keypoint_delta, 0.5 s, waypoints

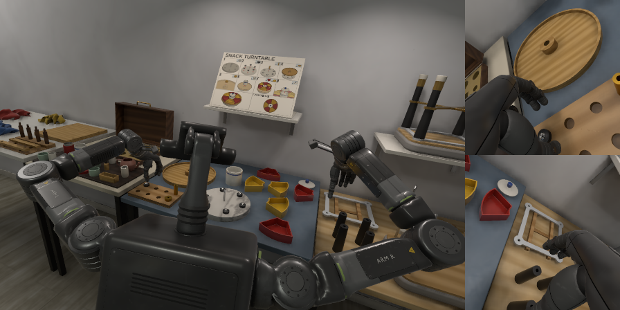R 397 399 761, 0 100 0, 56 0 83, 96, tips 15 -12 123, 21 106 124, 4 106 125, -13 107 122, -28 104 102. L -319 515 980, 0 100 0, -36 0 -93, 54, tips 15 -12 125, 24 -81 125, 6 -81 125, -10 -40 66, -21 -39 60. Base. Camera 594, 3 37 93, 100 -8 0

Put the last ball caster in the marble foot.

R500500500t500500500 L464522517497501497501500506t500500500i500499500m500500500r500500499l499500499 B500500500
